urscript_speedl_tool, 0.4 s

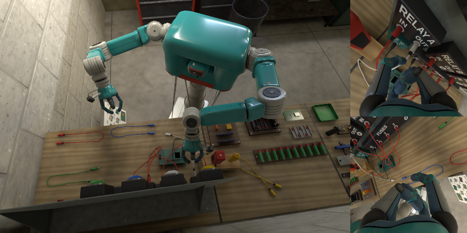R -271 754 375, 23 80 -55, -31 60 74, 0, tips 0 22 80, 15 0 123, 0 -8 98, -15 0 123. L 85 795 152, 7 80 -60, 4 -60 -80, 0, tips 0 -22 80, 15 0 123, 0 8 98, -15 0 123. Base. Camera 1860, 1 91 42, 100 -1 0

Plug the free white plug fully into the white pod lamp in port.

speedl(in_tool([0.000, 0.000, 0.000, 0.00, 0.00, 0.00]), a=5) # right
rq_move(255) # right
set_thumb([0.000, 0.000, 0.000]) # right
set_index([0.000, 0.000, 0.000]) # right
set_middle([0.000, 0.000, 0.000]) # right
set_ring([0.000, 0.000, 0.000]) # right
speedl(in_tool([-0.051, -0.127, -0.148, -0.02, -0.41, 0.52]), a=5) # left
rq_move(255) # left
set_thumb([0.000, 0.000, 0.000]) # left
set_index([0.000, 0.000, 0.000]) # left
set_middle([0.000, 0.000, 0.000]) # left
set_ring([0.000, 0.000, 0.000]) # left
set_base([0.000, 0.000, 0.000])
